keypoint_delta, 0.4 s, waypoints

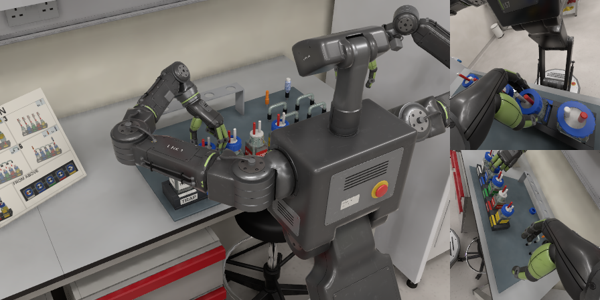R 367 756 1323, -1 100 0, -96 -1 26, 60, tips 14 9 124, 23 84 126, 7 85 125, -10 41 66, -21 39 60. L -64 887 1188, -6 97 -22, -95 1 30, 48, tips 16 -13 124, 24 -76 125, 7 -76 125, -10 -43 56, -22 -42 51. Base. Camera 1038, -1 60 80, 100 2 0

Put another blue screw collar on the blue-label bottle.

R499499499496500501504500499t500500500i500500500r500500499l501500499 L500502499513499498483499504t498485498i498507499m500508498r500500500l501501500 B500500500
